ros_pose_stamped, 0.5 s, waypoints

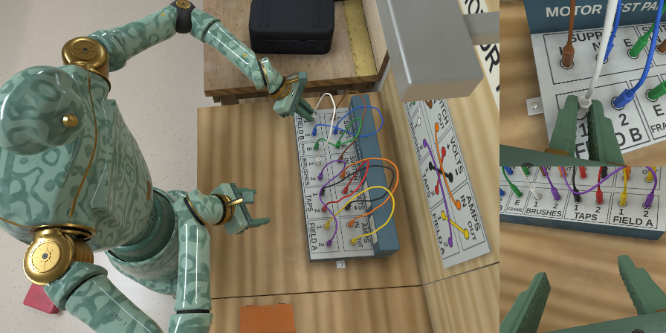R 474 -111 194, 58 23 -78, 36 -93 -1, 70. L 648 199 80, 65 -29 -70, -42 -91 0, 12. Base. Camera 513 -391 1109, -5 39 -92, 100 -6 -8
right_pose: {position: {x: 0.4741, y: -0.1110, z: 0.1937}, orientation: {x: -0.927, y: -0.172, z: -0.327, w: 0.064}}
right_gripper: {position: 0.0697}
left_pose: {position: {x: 0.6483, y: 0.1991, z: 0.0804}, orientation: {x: 0.901, y: -0.197, z: 0.379, w: 0.081}}
left_gripper: {position: 0.0120}
base: {forward: 0.0000, left: 0.0000, turn_left: 0.000}

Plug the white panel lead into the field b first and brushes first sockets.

right_pose: {position: {x: 0.4749, y: -0.1109, z: 0.1934}, orientation: {x: -0.927, y: -0.172, z: -0.327, w: 0.064}}
left_pose: {position: {x: 0.6485, y: 0.1991, z: 0.0626}, orientation: {x: 0.905, y: -0.197, z: 0.369, w: 0.080}}
left_gripper: {position: 0.0000}
base: {forward: 0.0000, left: -0.0001, turn_left: 0.000}
